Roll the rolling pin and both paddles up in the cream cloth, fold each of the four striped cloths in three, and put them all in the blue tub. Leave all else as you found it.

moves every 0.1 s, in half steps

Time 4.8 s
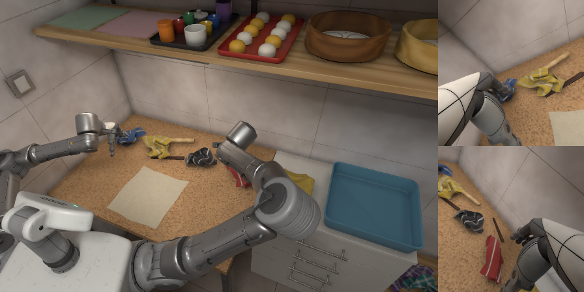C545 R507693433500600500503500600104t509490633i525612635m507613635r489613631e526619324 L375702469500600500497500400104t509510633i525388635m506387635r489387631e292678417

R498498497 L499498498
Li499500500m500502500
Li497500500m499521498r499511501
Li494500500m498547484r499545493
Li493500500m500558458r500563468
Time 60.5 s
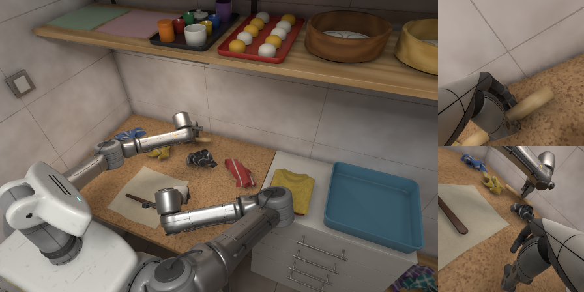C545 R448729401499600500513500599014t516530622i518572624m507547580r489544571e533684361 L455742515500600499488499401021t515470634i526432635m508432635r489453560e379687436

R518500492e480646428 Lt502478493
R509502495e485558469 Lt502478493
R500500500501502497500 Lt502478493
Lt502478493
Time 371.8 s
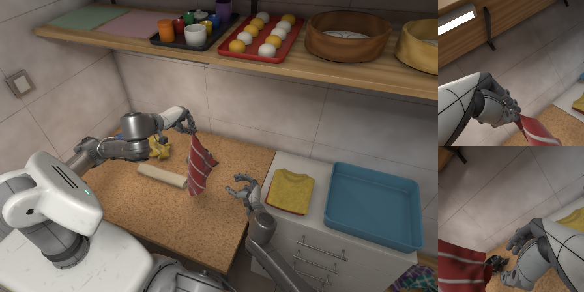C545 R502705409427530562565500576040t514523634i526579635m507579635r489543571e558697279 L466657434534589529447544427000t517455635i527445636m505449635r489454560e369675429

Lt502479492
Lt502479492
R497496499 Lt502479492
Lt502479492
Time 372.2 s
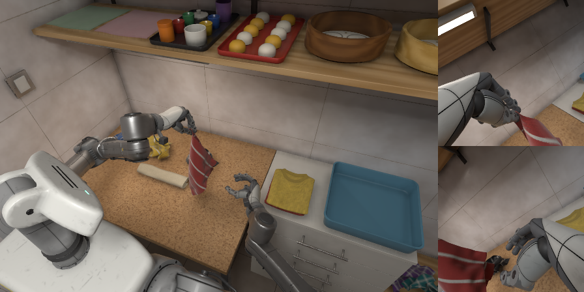C545 R502705409427530562565500576040t514523634i526579635m507579635r489543571e558697279 L466657434534589529447544427000t517455635i527445636m505449635r489454560e369675429

Lt502479492
Lt502479492
Lt502479492
Lt502479492
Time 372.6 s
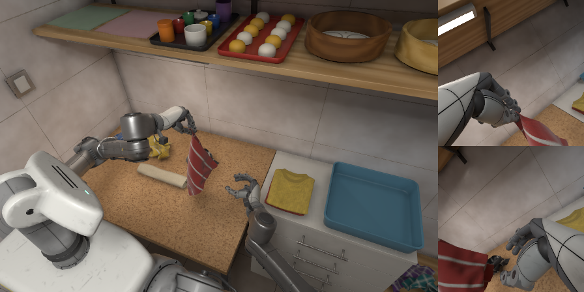C545 R502705409427530562565500576040t514523634i526579635m507579635r489543571e558697279 L466657434534589529447544427000t517455635i527445636m505449635r489454560e369675429

Lt502479492
Lt502479492
Lt502479492
Lt502479492
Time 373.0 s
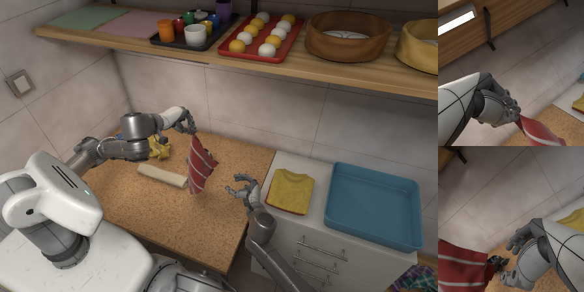C545 R502705409427530562565500576040t514523634i526579635m507579635r489543571e558697279 L466657434534589529447544427000t517455635i527445636m505449635r489454560e369675429

Lt502479492
Lt502479492
Lt502479492
Lt502479492
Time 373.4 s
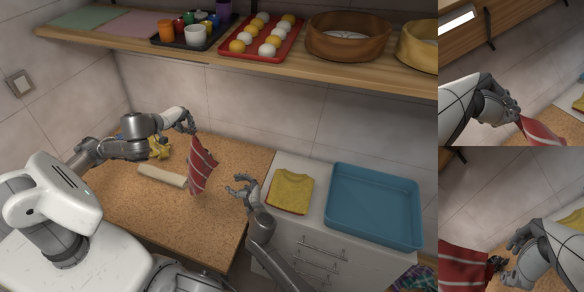C545 R502705409427530562565500576040t514523634i526579635m507579635r489543571e558697279 L466657434534589529447544427000t517455635i527445636m505449635r489454560e369675429

Lt502479492
Lt502479492
Lt502479492
Lt502479492
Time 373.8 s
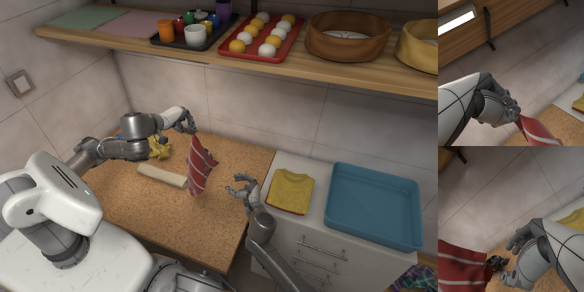C545 R502705409427530562565500576040t514523634i526579635m507579635r489543571e558697279 L466657434534589529447544427000t517455635i527445636m505449635r489454560e369675429

Lt502479492
Lt502479492
Lt502479492
Lt502479492
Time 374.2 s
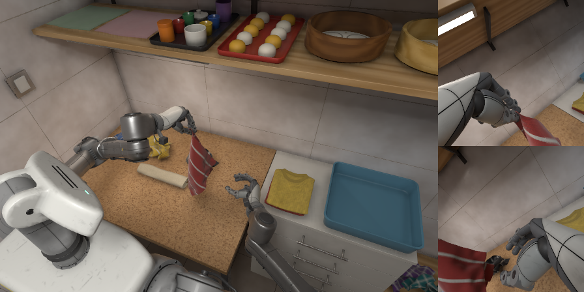C545 R502705409427530562565500576040t514523634i526579635m507579635r489543571e558697279 L466657434534589529447544427000t517455635i527445636m505449635r489454560e369675429

Lt502479492
Lt502479492
Lt502479492
Lt502479492
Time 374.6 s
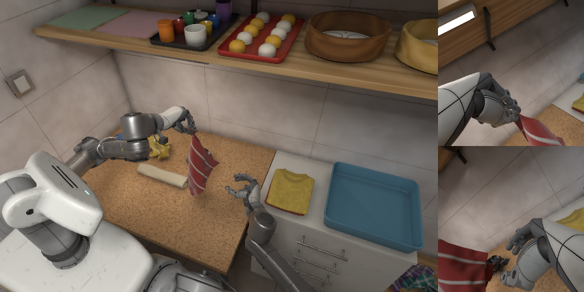C545 R502705409427530562565500576040t514523634i526579635m507579635r489543571e558697279 L466657434534589529447544427000t517455635i527445636m505449635r489454560e369675429

Lt502479492
Lt502479492
Lt502479492
Lt502479492
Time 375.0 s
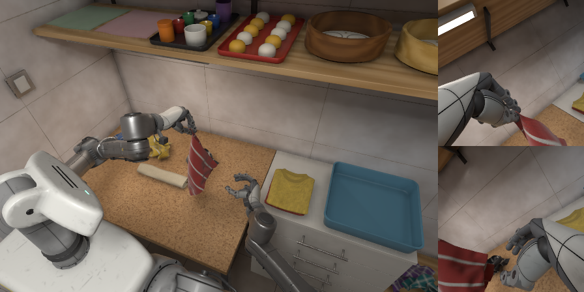C545 R502705409427530562565500576040t514523634i526579635m507579635r489543571e558697279 L466657434534589529447544427000t517455635i527445636m505449635r489454560e369675429

Lt502479492
Lt502479492
Lt502479492
Lt502479492
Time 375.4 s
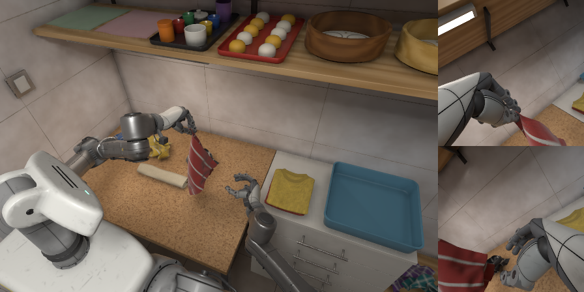C545 R502705409427530562565500576040t514523634i526579635m507579635r489543571e558697279 L466657434534589529447544427000t517455635i527445636m505449635r489454560e369675429

Lt502479492
Lt502479492
Lt502479492
Lt502479492
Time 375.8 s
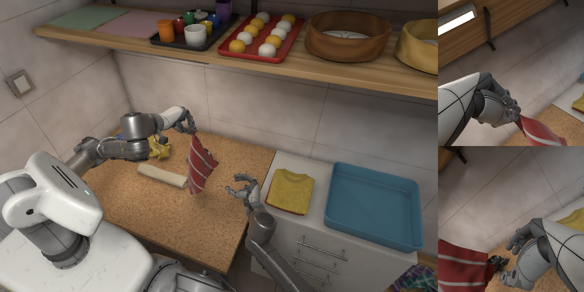C545 R502705409427530562565500576040t514523634i526579635m507579635r489543571e558697279 L466657434534589529447544427000t517455635i527445636m505449635r489454560e369675429

Lt502479492
R498498504500498500500t500503500i500498500m500497500 Lt502479492
R501498513501492502500t501504500i500496500m500496500 Lt502479492
R504496523501486502500t501504500m500496500 Lt502479492
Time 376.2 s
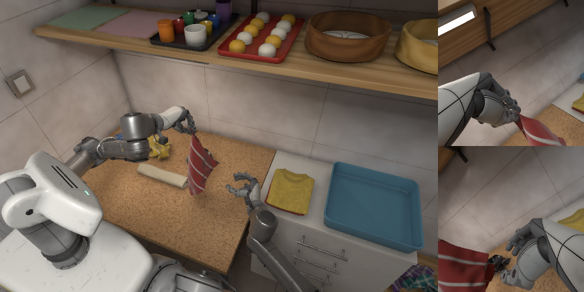C545 R502705410425529560563500578036t514525634i526577635m507576635r489543571e558696281 L466657434534589529447544427000t517455635i527445636m505449635r489454560e369675429

R506494531500480500500t500503500i500496500m500497500 Lt502479492
R506492538502476499500t500499500i500501500m500501500 Lt502479492
R504492544503472501500t500504500i500498500m500498500r500500499 Lt502479492
R501492543501470502500t500499500i500499500m500499500r500500501 Lt502479492
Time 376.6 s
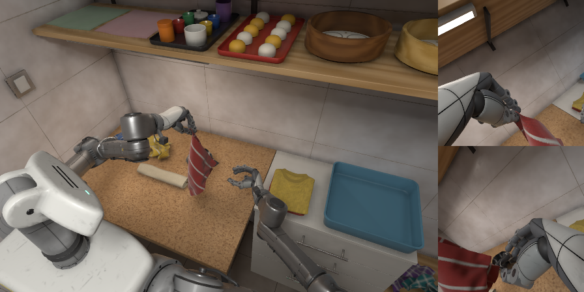C545 R503704419415527545546500589030t515528634i526574635m507574635r489543571e562690290 L466657434534589529447544427000t517455635i527445636m505449635r489454560e369675429

R499490539500470500500i500501500m500500501r500500501 Lt502479492
R495490535499470498500t500506499i500497499m500497499r500500499 Lt502479492
R490492531499470498500t500500501i500499500m500499500r500500499 Lt502479492
R486492528499468498500t500501500i500499500 Lt502479492
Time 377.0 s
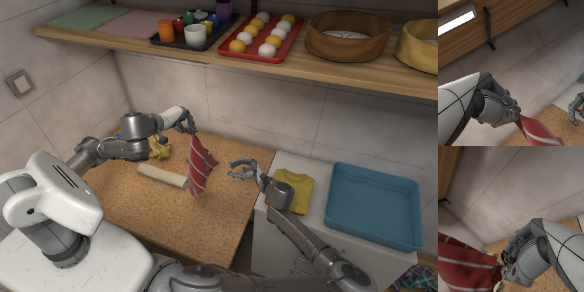C545 R502702425407527525526500597027t515529634i526572635m507572635r489543571e566679304 L466657434534589529447544427000t517455635i527445636m505449635r489454560e369675429

R482490529501464497500t500506499i500497500m500497499r500500498e498460582 Lt502479492
R477490529501462497500t500500501i500500501m500501500r500500501 Lt502479492
R473492529499462498500t500499501 Lt502479492
R471490526498468497500 Lt502479492
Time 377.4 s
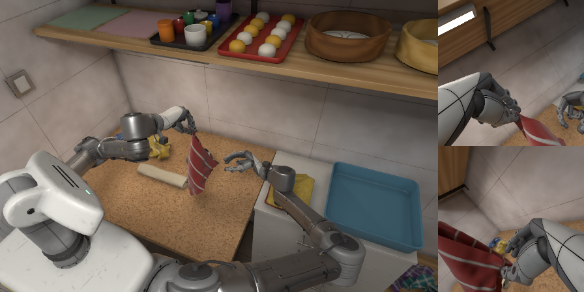C545 R497701431404528499499500600027t515530635i526573636m507572635r489543571e565672320 L466657434534589529447544427000t517455635i527445636m505449635r489454560e369675429

R469492522500474496500 Lt502479492
R470494517501482497500 Lt502479492
R470496512 Lt502479492
R470500508 Lt502479492
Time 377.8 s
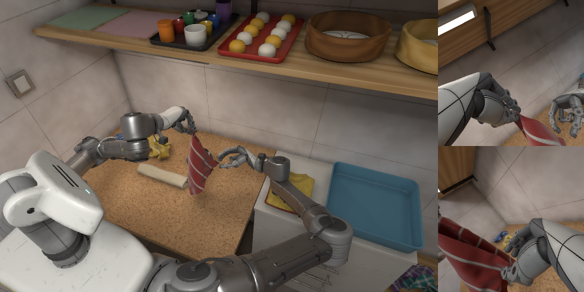C545 R491700434405529489488500599027t515529635i526573636m507573635r489543572e561669331 L466657434534589529447544427000t517455635i527445636m505449635r489454560e369675429

R469504502 Lt502479492
R469506494 Lt502479492
R470508492 Lt502479492
R474508491 Lt502479492
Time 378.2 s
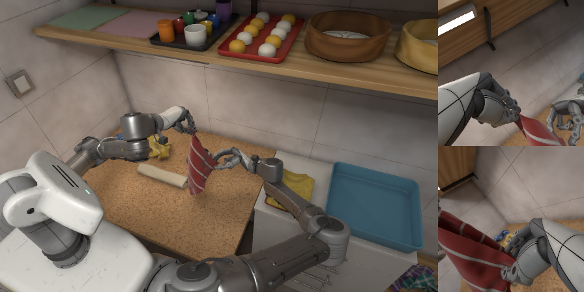C545 R486702433405529489489500599027t515529635i526573636m507573635r489543572e560671332 L466657434534589529447544427000t517455635i527445636m505449635r489454560e369675429

R479508491 Lt502479492
R484504493 Lt502479492
Lt502479492
Lt502479492
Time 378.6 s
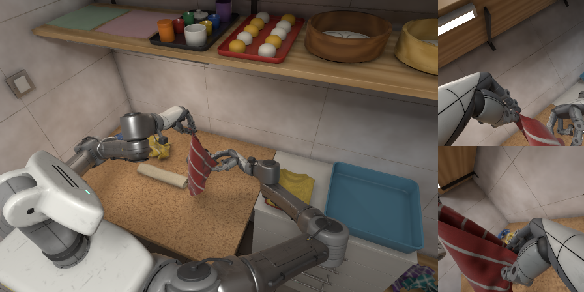C545 R483703432405529489489500599027t515529635i526573636m507573635r489543572e560672332 L466657434534589529447544427000t517455635i527445636m505449635r489454560e369675429

Lt502479492
Lt502479492
Lt502479492
Rt501503500i500497500m500499501 Lt502479492
Rt501506500i500493500m500496501 Lt502479492
Rm500495500 Lt502479492
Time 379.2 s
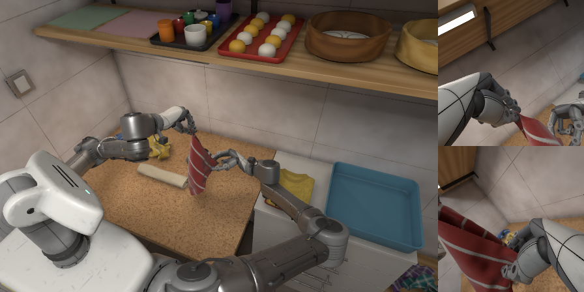C545 R483703432405529489489500599023t515532635i526570636m507572636r489543572e560672332 L466657434534589529447544427000t517455635i527445636m505449635r489454560e369675429

Rt501506500i500493500m500494500 Lt502479492
Rt501505500i500493500m500494500 Lt502479492
Rt501505500i500493500m500495500 Lt502479492
Rt501505500i500493500m500494500 Lt502479492
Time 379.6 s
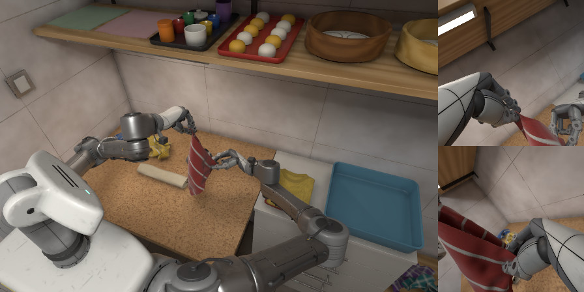C545 R483703432405529489489500599006t517539635i526560636m507563636r489543572e560672332 L466657434534589529447544427000t517455635i527445636m505449635r489454560e369675429

Rt501505500i500494499m500494500 Lt502479492
Rt501505500i500494499m500494500 Lt502479492
Rt501505500i500494499m500494500 Lt502479492
Rt501506500m500494500 Lt502479492
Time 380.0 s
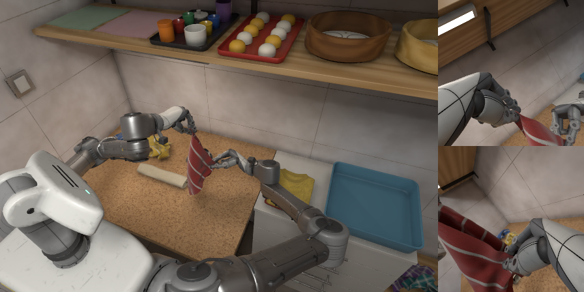C545 R483703432405529489489500599000t517542635i527556636m507557636r489543572e560672332 L466657434534589529447544427000t517455635i527445636m505449635r489454560e369675429

Rt501508499m500493499 Lt502479492
Rt502511497i498494498m499495497r500500499 Lt502479492
Rt502519494i497491497m499491495r500500497 Lt502479492
Rt503525491i496488496m499489494 Lt502479492
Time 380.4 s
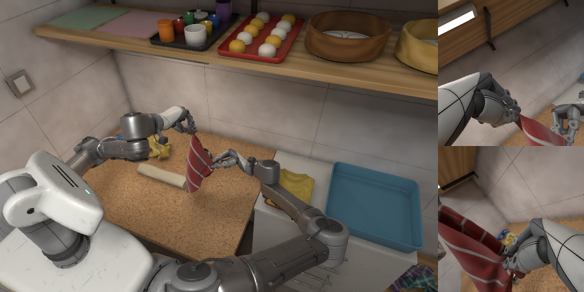C545 R483703432405529489489500599000t517542636i527554636m507555636r489544570e560672332 L466657434534589529447544427000t517455635i527445636m505449635r489454560e369675429

Rt503524491r500500497 Lt502479492
Rt503524491r500500497 Lt502479492
Rt503524491r500500497 Lt502479492
R498498501t503524491r500500497 Lt502479492
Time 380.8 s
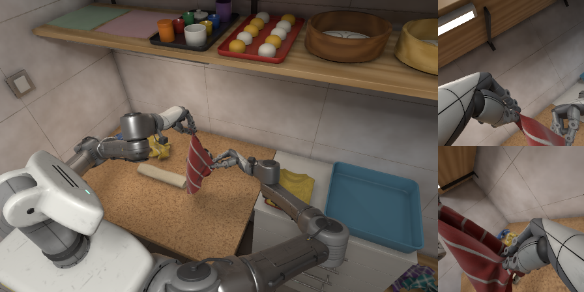C545 R483703432405529489489500599000t517543636i528553635m508555636r489544566e560672332 L466657434534589529447544427000t517455635i527445636m505449635r489454560e369675429

Rt503524491r500501497 Lt502479492
Rt503524491r500501497 Lt502479492
Rt503524491r500501497 Lt502479492
Rt503524491r500501497 Lt502479492
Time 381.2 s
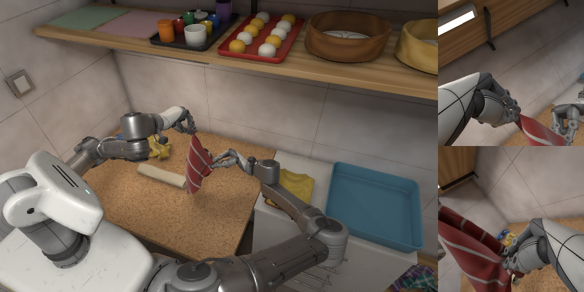C545 R483703433405529489489500599000t517542636i528553635m508555636r489545563e560672332 L466657434534589529447544427000t517455635i527445636m505449635r489454560e369675429

Rt503524491 Lt502479492
Rt503524491r500501499 Lt502479492
Rt503524491r500501499 Lt502479492
Rt503524491 Lt502479492
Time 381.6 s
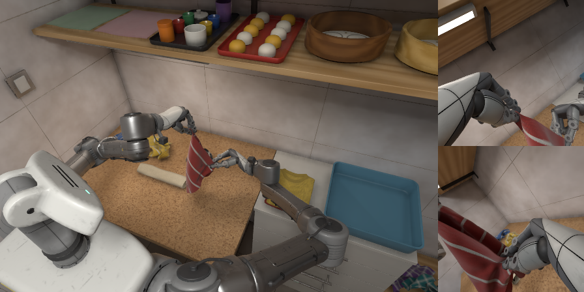C545 R483703433405529489489500599000t517542636i528553635m508555636r489546560e560672332 L466657434534589529447544427000t517455635i527445636m505449635r489454560e369675429

Rt503524491 Lt502479492
Rt503524491 Lt502479492
Rt503524491 Lt502479492
Rt503524491 Lt502479492
Rt503524491 Lt502479492
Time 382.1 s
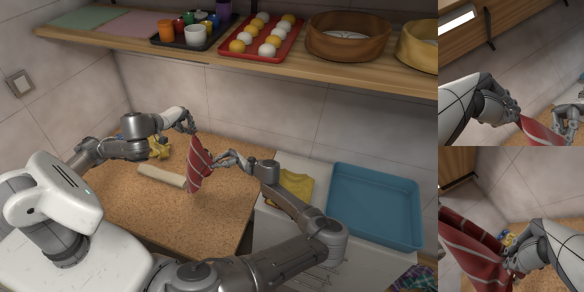C545 R483703433405529489489500599000t517542636i528553635m508555636r489546560e560672332 L466657434534589529447544427000t517455635i527445636m505449635r489454560e369675429

Rt503524491 Lt502479492
Rt503524491 Lt502479492
Rt503524491 Lt502479492
Rt503524491 Lt502479492
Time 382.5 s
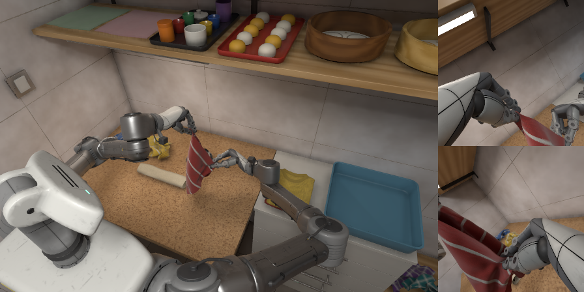C545 R483703433405529489489500599000t517542636i528553635m508555636r489546560e560672332 L466657434534589529447544427000t517455635i527445636m505449635r489454560e369675429

Rt503524491 Lt502479492
Rt503524491 Lt502479492
Rt503524491 Lt502479492
R502496495501502497500t503524491 L496500498t502479492
R506494487502506492500t503524491 L495504498498500501500t502479492
R515490478505512488500t503524491 L490510499t502479492
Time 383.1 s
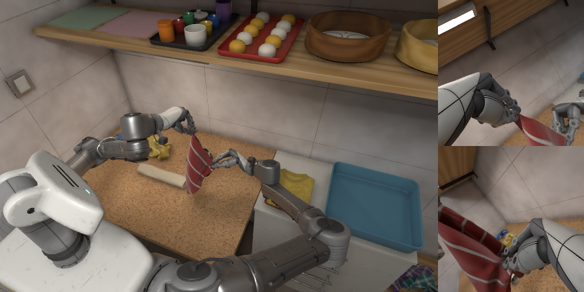C545 R484703432406532491491499600000t517542636i528553635m508555636r489546560e561671330 L466658434534590529447543427000t517455635i527445636m505449635r489454560e369675429

R518488471506516485500t503524491 L487514498496500500500t502479492
R521486468505518481500t503524491 L485516494495500498500t502479492
R521484465505520476500t503524491 L485518494495500498500t502479492
R523482464505520476500t503524491 L484522495494500501500t502479492
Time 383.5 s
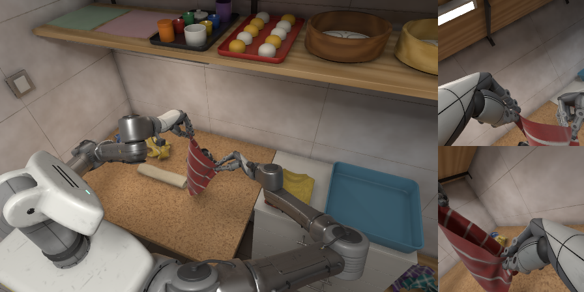C545 R489701426410544505504496600000t517542636i528553635m508554636r489546560e567665320 L463661433534590526447541426000t517455635i527445636m505449635r489454560e366678427

R521480465505518476500t503524492 L485522497494500501500t502479492
R520480466504518475500t503524491 L485524497494500501500t502479492
R518482467502516476500t503524491 L484524495493500499500t502479492
R517482470501514474500t503524491 L484524495493498499500t502479492
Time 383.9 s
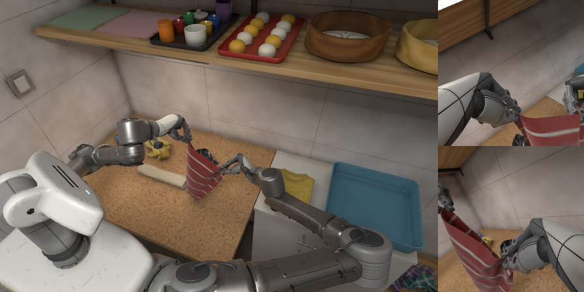C545 R494698420421559518516491598000t517542636i528553635m508554636r489546560e572652312 L460667433534592522447537424000t517455635i527445636m505449635r489454560e362682425

R514482472501514474500t503524491e507426489 L485522494493498499500t502479492
R512480473500514472500t503524491e505424493 L485524494492500502500t502479492e488510491
R511482471499512473500t503524491e499422498 L485526494492500502500t502479492e482514492
R512482473499510473500t503524491e495418503 L485528494491500500500t502479492e481518490
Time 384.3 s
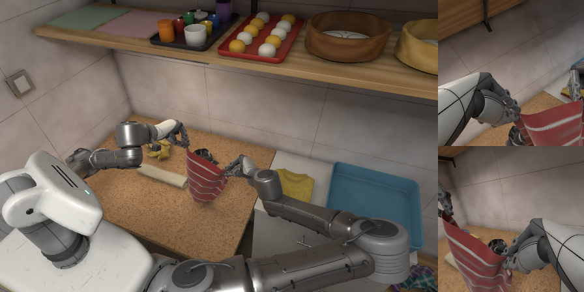C545 R498695415435572525524487596000t517542636i528553635m508554636r489546560e573636310 L458672432533593517447533421000t517455635i527445636m505449635r489454560e358685423

R511478475499510470500t503524491 L487526494493500499500t502479492
R509480474497510470500t503524491 L486526492492498502500t502479492
R507480475497510470500t503524491 L486528492492498502500t502479492
R506480478497510470500t503524491 L486528492491498500500t502479492
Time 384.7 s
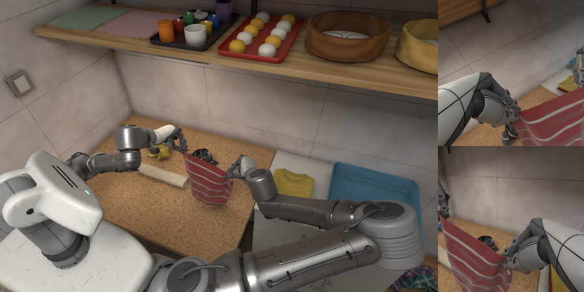C545 R501692410453584529528483594000t517542636i528553635m508554636r489546560e571621310 L455678430532594512448528419000t517455635i527445636m505449635r489454560e355689421

R504478479494508469500t503524491 L488530491491500500500t502479492
R503480480492506470500t503524491 L488528491491500500500t502479492
R501482481493506472500t503524491 L489526493492498502500t502479492
R501484486496506477500t503524491e481456523 L492520493494498501500t502479492
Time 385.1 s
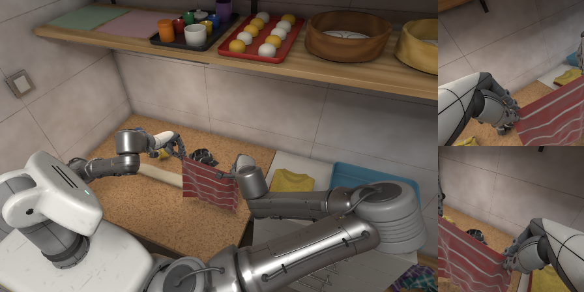C545 R503688406473592528529481594000t517542636i528553635m508554636r489546560e568609313 L453684429531595506448522417000t517455635i527445636m505449635r489454560e352693418

R500486488496504481500t503524491e483462519 L494516494494500501500t502479492
R501492493496502489500t503524491 L495510496t502479492
Rt503524491 Lt502479492
R499498498499500498500t503524491 Lt502479492
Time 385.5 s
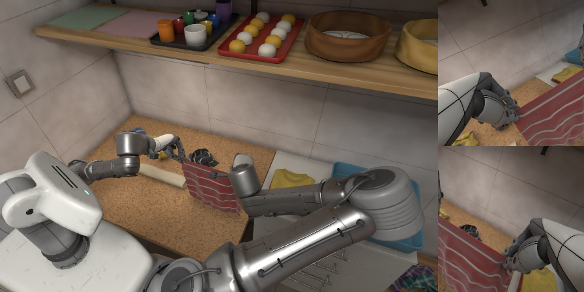C545 R504687404482595526529480593000t517542636i528553635m508554636r489546560e565604316 L453687428531595503448520417000t518455635i527444636m505449635r489454560e351694417

Rt503524491 Lt502479492
Rt503524491 Lt502479492
Rt503524491 Lt502479492
Rt503524491 Lt502479492
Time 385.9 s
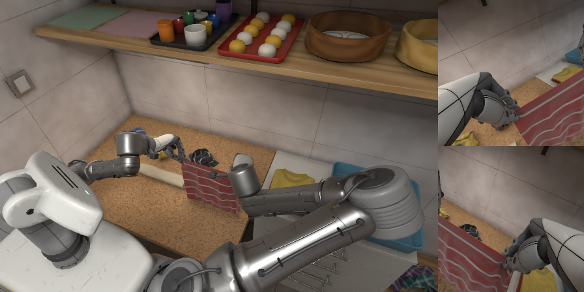C545 R504687404482595526529480593000t517542636i528553635m508554636r489546560e565604316 L453687428531595503448519417000t518455635i527444636m505449635r489454560e351694417

Rt503524491 Lt502479492
Rt503524491 Lt502479492
Rt503524491 Lt502479492
Rt503524491 Lt502479492
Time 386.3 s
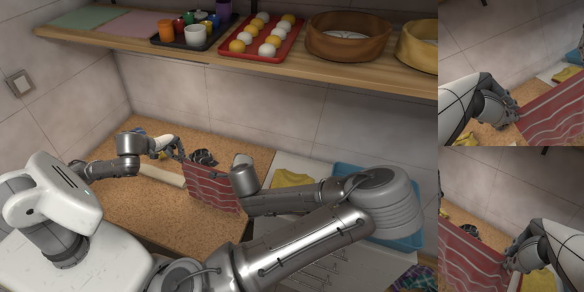C545 R504687404482595526529480593000t517542636i528553635m508554636r489546560e565604316 L453687428531595503448519417000t518455635i527444636m505449635r489454560e351694417

Rt503524491 Lt502479492
Rt503524491 Lt502479492
Rt503524491 Lt502479492
Rt503524491 Lt502479492
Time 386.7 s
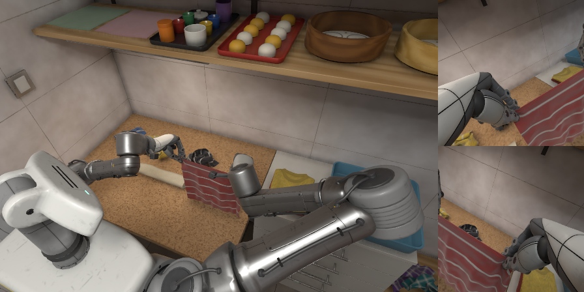C545 R504687404482595526529480593000t517542636i528553635m508554636r489546560e565604316 L453687428531595503448519417000t518455635i527444636m505449635r489454560e351694417

Rt503524491 Lt502479492
Rt503524491 Lt502479492
Rt503524491 Lt502479492
Rt503524491 Lt502479492
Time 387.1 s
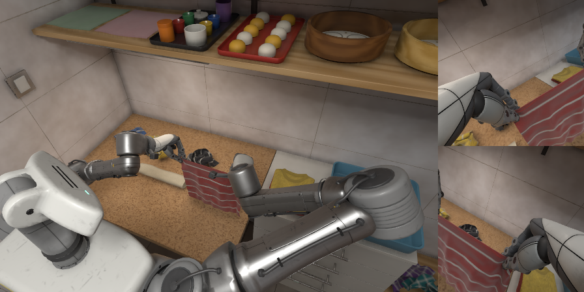C545 R504687404482595526529480593000t517542636i528553635m508554636r489546560e565604316 L453687428531595503448519417000t518455635i527444636m505449635r489454560e351694417

Rt503524491 Lt502479492
Rt503524491 Lt502479492
Rt503524491 Lt502479492
Rt503524491 Lt502479492
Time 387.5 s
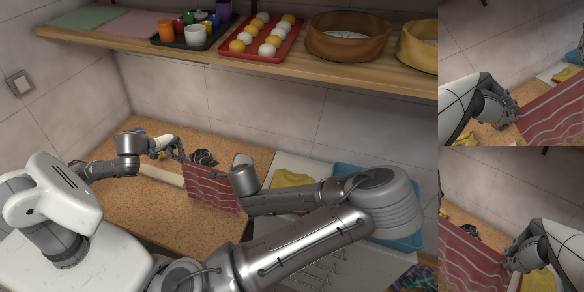C545 R504687404482595526529480593000t517542636i528553635m508554636r489546560e565604316 L453687428531595503448519417000t518455635i527444636m505449635r489454560e351694417

Rt503524491 Lt502479492
Rt503524491 Lt502479492
Rt503524491 Lt502479492
Rt503524491 Lt502479492
